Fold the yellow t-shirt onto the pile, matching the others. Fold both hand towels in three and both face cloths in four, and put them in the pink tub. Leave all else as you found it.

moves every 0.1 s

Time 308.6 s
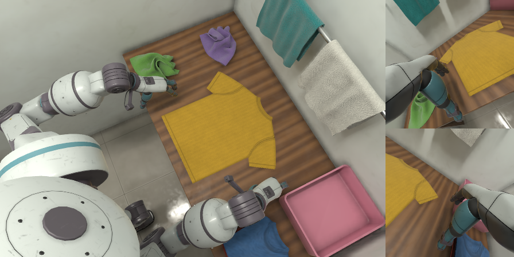C571 R559754279500600500591500542119t521486652i530630654m506630655e466779231 L463755375501600501410501457119t521513652i530370654m506370654e333738342

hold
R500501500 L500501500
Re497497498 Le499498498
R500501500e494494495 Le499496496
Re492491493 L499501500e499493494
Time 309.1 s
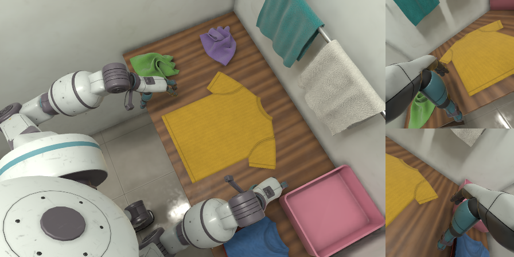C571 R560754279500600500591500542119t521486652i530630654m506630655e465778230 L463755375501600501410501457119t521513652i530370654m506370654e333737342

R499502499e490489491 Le498492492
R499502500e488486490 L500501499e499490491
Re487483489 Le499489490
Re487481488 Le499488489
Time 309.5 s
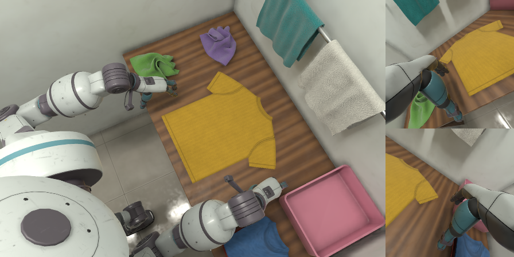C571 R559755279500600500591500542119t521486652i530630654m506630655e460772227 L462755375500600500410501457119t521513652i530370654m506370654e332733338

Re486480487 Le499488488
Re486479487 Le499487488
Re487478487 Le500487489
Re487478488 Le500488489
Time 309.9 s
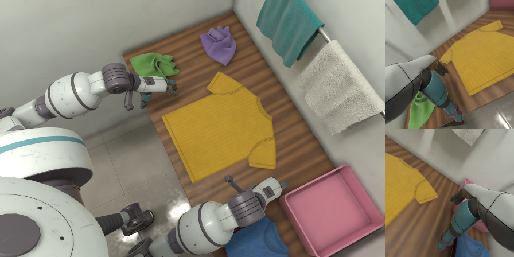C571 R559755279500600500591500542119t521486652i530630654m506630655e455764221 L462755375500600500410501457119t521513652i530370654m506370654e332728334

Re489479489 Le500489490
Re491481490 L500500499e500490491
R500500500e492483492 Le501492492
R500499500e494486494 L500499499e501494494
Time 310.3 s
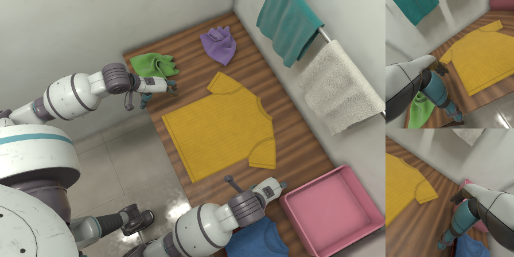C571 R559755279500600499591500542119t521486652i530630654m506630655e451755217 L462755375500600500410501457119t521513652i530370654m506370654e332724330

R500498500e496490495 Le501495496
Re498494497 L500499500
hold
hold
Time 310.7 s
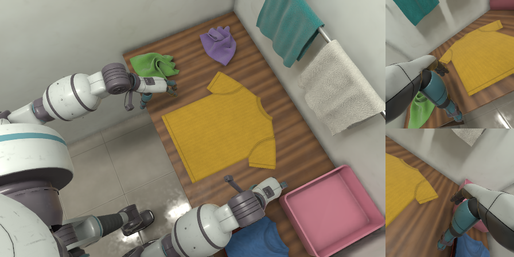C571 R559755279500600500591500542119t521486652i530630654m506630655e450752216 L462755375500600500410500457119t521513652i530370654m506370654e332722328

hold
hold
hold
hold
L502499499
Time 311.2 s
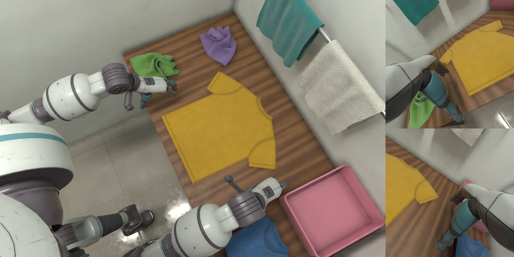C571 R559755279500600500591500542119t521486652i530630654m506630655e450752216 L462755375500600500410500457119t521513652i530370654m506370654e332722329

L503499498 B500502502
L505500495500501500500 B500504503
L507500494 B501506505
L508500492500501500500 B501507506
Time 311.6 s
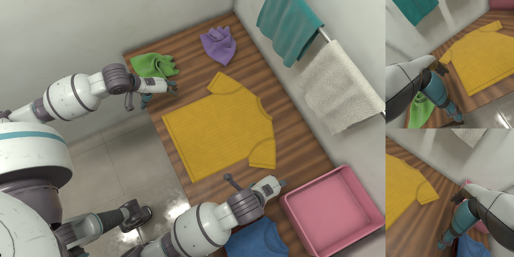C571 R559754281500600500590500543119t521486652i530630654m506630655e450752218 L463755375500600501410500457119t521513652i530370654m506370654e332723330

L510500490500502500500 B501509507
L512500487 B501510508
L513499486500502500500 B501511510
L515499485500502500500 B501513511
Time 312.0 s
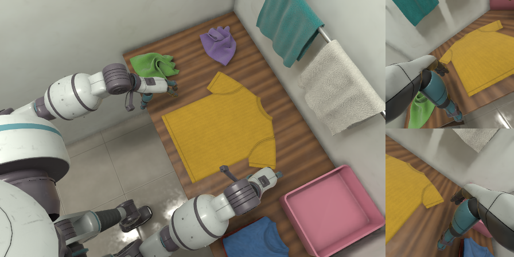C571 R556754288500600500589500545119t521486652i530630654m506630655e449752222 L463755375500600501410500457119t521513652i530370654m506370654e332725332

L516500484500503499500 B501514512
L517500483500503499500 B501515512
L517500481500503500500 B502515513
L519499480500503500500 B502516513
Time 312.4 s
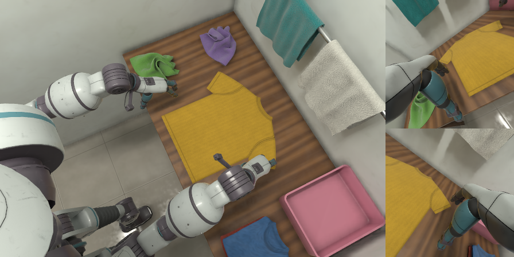C571 R552754299500600500588500548119t521486652i530630654m506630655e447752229 L463755375500600501409501458119t521513652i530370654m506370654e331728336

L520499480499503500500 B502516514
L520500480499503500500 B501517514
L519500480 B501517514
L519499479500503499500 B501517514
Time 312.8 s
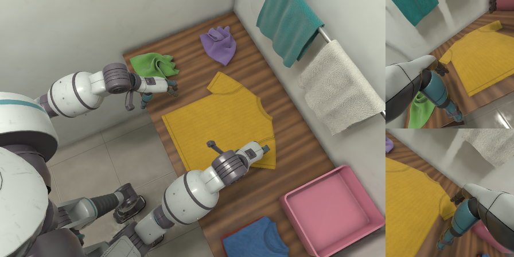C571 R546754311500600499586500552119t521486652i530630654m506630655e444752237 L463755375500600500410500457119t521513652i530370654m506370654e332733341

L519499479500503499500 B502517514
L519499480500503500500 B502516514
L519500481500503500500 B502516513
L518500482500503500500 B501515513
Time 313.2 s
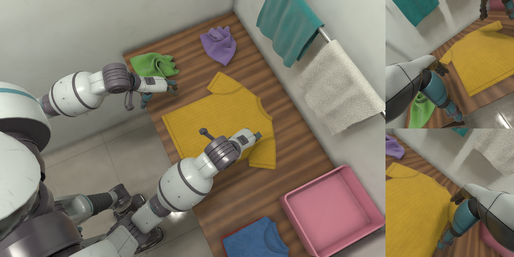C571 R541754323500600500583500555119t521486652i530630654m506630655e442752245 L463755375500600501409501458119t521513652i530370654m506370654e332736344

L516499483 B501514512
L514499484500502500500 B501513511
L514499484500502500500 B501512510
L513500487500502500500 B501511509
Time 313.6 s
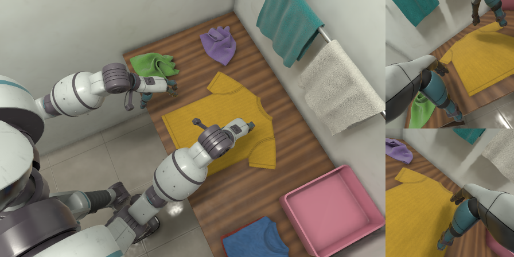C571 R536754331500600500582500558119t521486652i530630654m506630655e439752251 L462755375500600501410501457119t521513652i530370654m506370654e333740346

L511500489500502500500 B501510508
L509500490 B501508507
L507500492500501500500e508505495 B501506506
L506499494 B501505504
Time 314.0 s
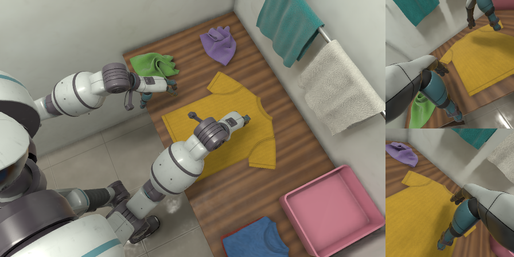C571 R532754338500600499580500560119t521486652i530630654m506630655e438752255 L462755376500600501410500457119t521513652i530370654m506370654e334742346

L504499496 B500503502
L502500498
hold
hold
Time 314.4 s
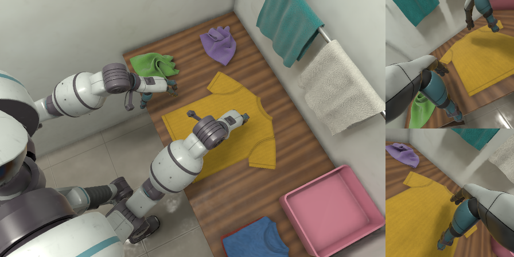C571 R531754339500600500580500560119t521486652i530630654m506630655e437752255 L462755375500600501410500457119t521513652i530370654m506370654e334742346

hold
hold
R500502507500497500500t500501500i500499500m500499500e514502492 L500502499500504500500t500499500i500501500m500501500
R500504514500493500500t500504501i500496501m500495500e528503485 L501504498500508500500t500496501i500504501m500504500
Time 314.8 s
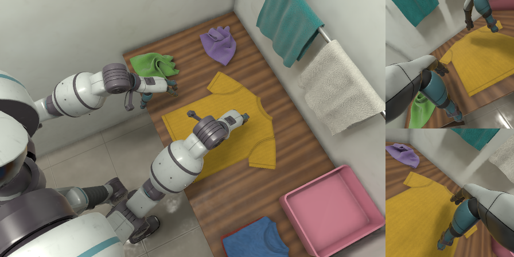C571 R531755340500600500579500561119t521487652i530629654m506630654e439753254 L462755375500600501409501459119t521513652i530371654m506370654e334742347

R500505517500492500500t500507501i500493501m500492500e534503483 L502505497500510500500t500493501i500507501m500508500
R500505518500492500500t500509501i500491501m500490500e535502484 L502505497500510500500t500491501i500509501m500510500
R500505518500491500500t500511500i500490500m500490500e536500485 L502505497499510500500t500489500i500510500m500511500
R500505518501491501500t500511500i500490500m500489500e536498486 L501505498499510500500t500489500i500510500m500511500
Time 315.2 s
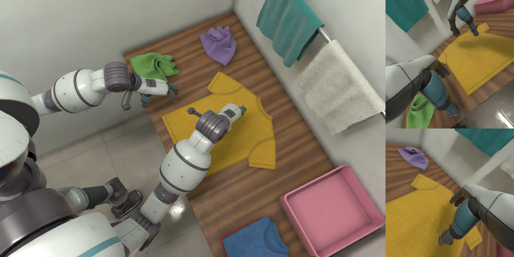C571 R531757348501600499571500570101t522497653i530618655m506619654e454753248 L463757374500600501404500473101t522503653i530382655m506381654e331739352

R499505519501491501500t500511500i500490500m500489500e536496487 L502505498500511500500t500489500i500510500m500511500
R499506519501491501500t500511500i500490500m500489500e536495488 L501506497500511500500t500489500i500510500m500511500
R500506520501491501500t500511500i500489500m500489500e537493490 L502505497499511499500t500489500i500511500m500511500
R500506520501490501500t500511500i500490500m500489500e537492491 L501505497499511500500t500489500i500510500m500511500
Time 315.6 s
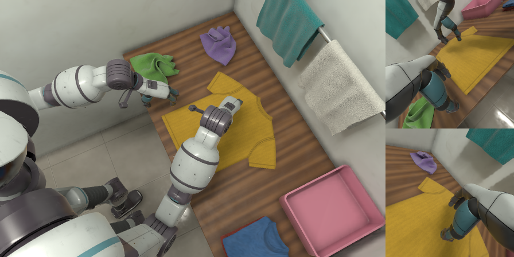C571 R531759356500600499561501579074t522511653i530605655m506605654e469751243 L464759373500600501401500489074t522489653i530395655m506395654e330736358

R500505520501490500500t500510500i500489500m500489500e537490493 L502505497499511500500t500490500i500510500m500511500
R500506521501490500500t500510500i500489500m500489500e537489495 L502506497499512500500t500490500i500511500m500511500
R500506522501490501500t500509500i500495500m500495500e536487498 L502506497500512500500t500491500i500511500m500511500
R500506522501489501500t500502500i500495500m500495500e536485500 L502506497500512500500t500491500i500511500m500510500
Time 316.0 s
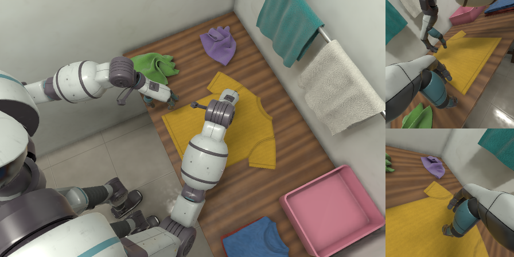C571 R531761365501600499549501587049t522523653i530593655m506593655e485747241 L465762371500600501400500506048t522477653i530408655m506409655e330733364

R500505522501489501500t500502500i500496500m500497500e535484501 L502505497499513499500t500491500i500506500m500505500
R500507522501489501500t500498500i500498500m500499500e533483503 L502506497499513500500t500500499m500501500
R500507523501489501500t500507499i500495499m500498499e524486509 L501507497499513500500t501490498i500509498m500505499
R501506524501489500500t500501500i500499500m500499500e515489514 L502506496499513500500t500499500i500502500m500502500
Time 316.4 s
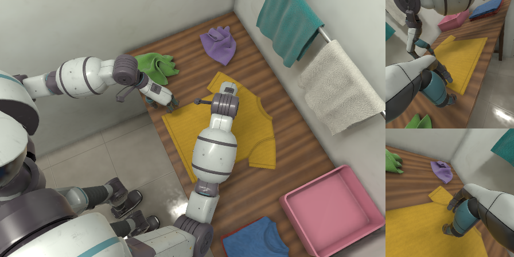C571 R531764374501600499535501594045t522524653i530589655m506590654e498740243 L466764370500600501403500525035t522471653i530416655m506414654e331729371

R499506524501489501500t500502500i500498500e511491516 L502507497499513500500t499498501
R499505524501489501500i500502500e517487515 L502506497500513500500t500496500i500502500m500502500
R500505523501489500500i500501500e523482513 L502506497500513500500t499500500i500498500m500499500
R501506522501489500500e519483514 L502506496499513500500m500499500
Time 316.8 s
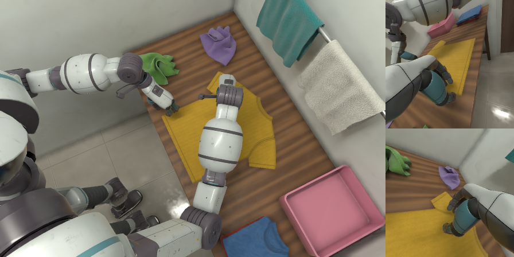C571 R531767384501600499519501598043t521526653i530589655m506589654e505734250 L467767368500600501410500543027t522466653i530419654m506417654e333727376

R501506522501490500500e511487518 L503506497499513500500
R499506523501490501500 L502506496499513500500i500499500
R499505522501490500500 L502505497500512500500
R500505521500490500500 L501505497500512500500
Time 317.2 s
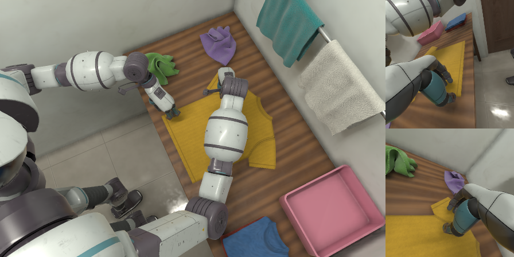C571 R531769394500600500504500600043t521526653i530589655m506589654e509729258 L468769367500600501419500559032t521468653i530416655m506416654e337726380

R500506521500490500500 L502506497499512500500
R501505521501490500500 L502506497499511500500
R500505520501491500500 L502505497500511500500
R500505519500491500500 L501505497500511501500
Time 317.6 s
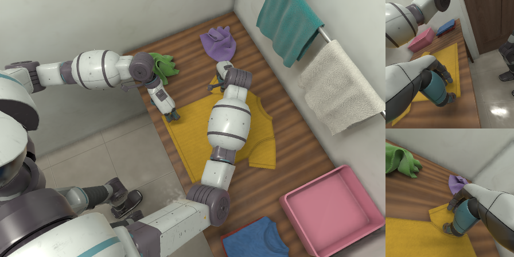C571 R531771401500600500491500600043t521526653i530589655m506589654e510724268 L468771366501600500429500570032t521468653i530416655m506416654e342725383

R500504519500491500500 L502505497500511500500
R500504518501492500500 L502505497499510500500
R500505517501492500500 L502505498499510500500
R500504517500492500500 L502504498500510501500
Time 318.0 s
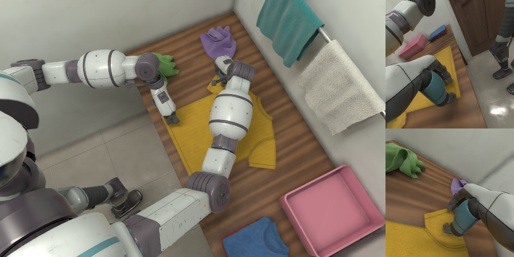C571 R531774410500600500477500597043t521526653i530589655m506589654e510719278 L469774364501600500442501582032t521468653i530416655m506416654e346725385

R500503518500492500500 L502504497500510501500
R500504516500493500500 L502504497500509500500
R500503510500495500500
L500501500500502500500
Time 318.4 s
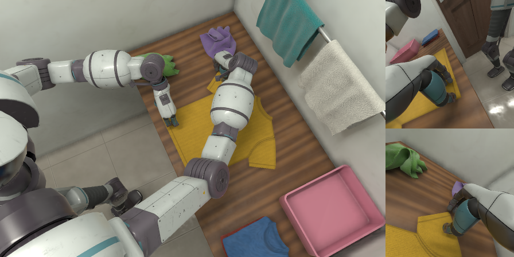C571 R531775416500600499467501594043t521526653i530589655m506589654e509713287 L470775363500600500452500588032t521468653i530416655m506416654e350725386

L500499500
hold
hold
hold
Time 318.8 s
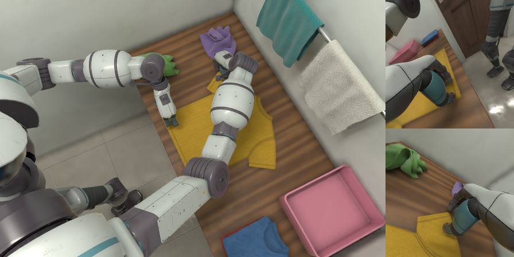C571 R531775416500600500467500594043t521526653i530589655m506589654e509713287 L470775363500600500453500588032t521468653i530416655m506416654e350725386

R500502497501500500500 L500502500499500500500
R501503494 L500505499
R501505492 L500506499499500499500
R501504494501500501500 L500506499499500499500
